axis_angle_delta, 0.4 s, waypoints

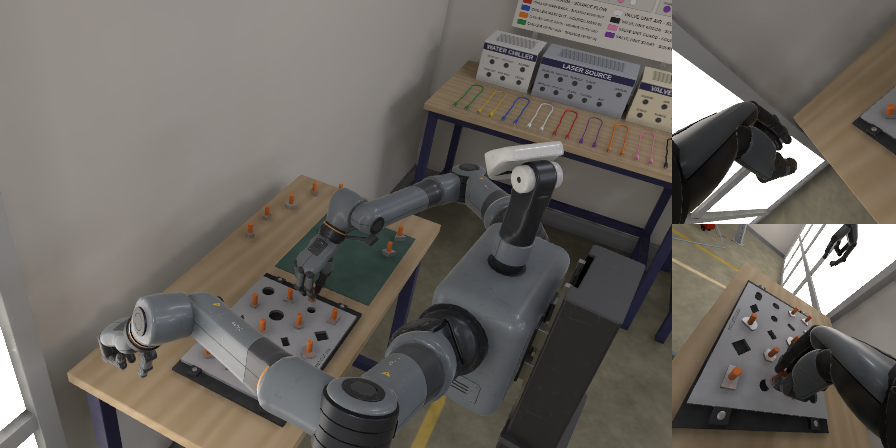R 458 -11 77, 0 -1 -100, 20 98 -1, 4, tips 17 35 123, 24 56 125, 6 56 125, -14 43 57. L 523 457 186, 0 0 -100, -100 0 0, 23, tips 17 -27 124, 25 -66 125, 6 -66 124, -13 -40 66. Base. Camera -109 901 1043, 41 -71 -58, -82 -56 10

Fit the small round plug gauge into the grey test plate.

right position: -0.1 -0.1 -1.1; rotation: 0.87 -0.32 -0.37 0.4; gripper: 0.0; thumb: 0.1 0.9 -0.3; index: 0.0 -0.4 -0.2; middle: 0.0 -0.4 -0.2; ring: 0.0 -0.1 0.1
left position: -0.1 -0.1 0.0; rotation: 0.10 -0.03 -0.99 0.5; thumb: 0.0 0.0 0.0; index: 0.0 0.0 0.1; middle: 0.0 0.0 0.1; ring: 0.0 0.0 0.0
base: 0.0 0.0 0.0
